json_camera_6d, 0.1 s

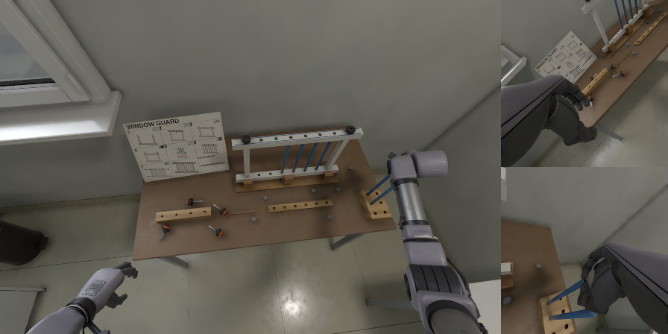R 544 11 821, 0 50 87, 62 -68 39, 0, tips 14 35 108, 22 56 109, 5 44 67, -12 41 58, -27 37 54. L -357 345 641, 1 50 87, -15 86 -49, 41, tips 15 -19 124, 23 -74 125, 5 -75 126, -11 -40 66, -27 -38 59. Base. Head -6 60. Camera 990, 0 -50 -87
{"right": {"position": [0.544, 0.011, 0.821], "rotation": [-0.781, -0.541, 0.312, 0.625, -0.677, 0.389], "gripper": 0.000, "thumb": [0.014, 0.035, 0.108], "index": [0.022, 0.056, 0.109], "middle": [0.005, 0.044, 0.067], "ring": [-0.012, 0.041, 0.058], "little": [-0.027, 0.037, 0.054]}, "left": {"position": [-0.357, 0.345, 0.641], "rotation": [0.989, 0.128, -0.079, -0.150, 0.857, -0.493], "gripper": 0.041, "thumb": [0.015, -0.019, 0.124], "index": [0.023, -0.074, 0.125], "middle": [0.005, -0.075, 0.126], "ring": [-0.011, -0.040, 0.066], "little": [-0.027, -0.038, 0.059]}, "base": [0.000, 0.000, 0.000], "head": [-0.111, 1.046]}

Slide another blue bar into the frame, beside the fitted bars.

{"right": {"position": [0.544, 0.010, 0.818], "rotation": [-0.781, -0.541, 0.312, 0.625, -0.677, 0.390], "gripper": 0.000, "thumb": [0.016, 0.042, 0.105], "index": [0.021, 0.049, 0.106], "middle": [0.005, 0.044, 0.064], "ring": [-0.012, 0.042, 0.057], "little": [-0.027, 0.038, 0.053]}, "left": {"position": [-0.357, 0.345, 0.641], "rotation": [0.989, 0.128, -0.079, -0.150, 0.857, -0.493], "gripper": 0.041, "thumb": [0.015, -0.019, 0.124], "index": [0.023, -0.074, 0.125], "middle": [0.005, -0.076, 0.126], "ring": [-0.012, -0.040, 0.065], "little": [-0.027, -0.038, 0.059]}, "base": [0.000, 0.000, 0.000], "head": [-0.111, 1.046]}
